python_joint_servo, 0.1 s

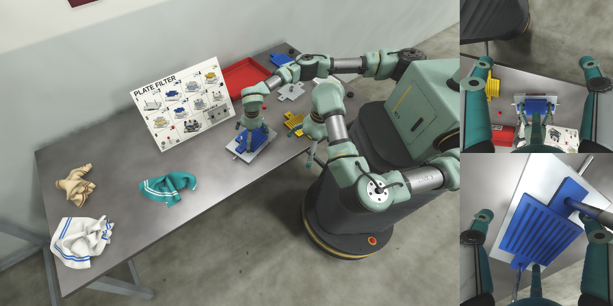R joints 84 15 -85 56 -132 109 47, 636 -127 51, 0 0 -100, -74 67 0, 142, tips 0 -82 146, 71 41 146, -71 40 147. L joints 94 20 -73 105 -133 137 112, 443 56 211, 0 0 -100, 22 98 0, 142, tips 0 82 147, 71 -41 147, -71 -41 147. Torso joints 353. Base. Camera 705 561 913, 3 -57 -82, -100 2 -5
right.servo_j([1.471, 0.266, -1.477, 0.970, -2.302, 1.905, 0.819])
right.gripper.move(0.142)
right.move_thumb(0.000, -0.082, 0.146)
right.move_index(0.071, 0.041, 0.146)
right.move_middle(-0.071, 0.040, 0.147)
left.servo_j([1.646, 0.357, -1.266, 1.829, -2.318, 2.391, 1.952])
left.gripper.move(0.142)
left.move_thumb(0.000, 0.082, 0.147)
left.move_index(0.071, -0.041, 0.147)
left.move_middle(-0.071, -0.041, 0.147)
torso.move(0.353)
base.move(0.000, 0.000, 0.000)

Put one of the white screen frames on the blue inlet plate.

right.servo_j([1.497, 0.271, -1.481, 0.982, -2.295, 1.931, 0.814])
right.move_middle(-0.071, 0.040, 0.146)
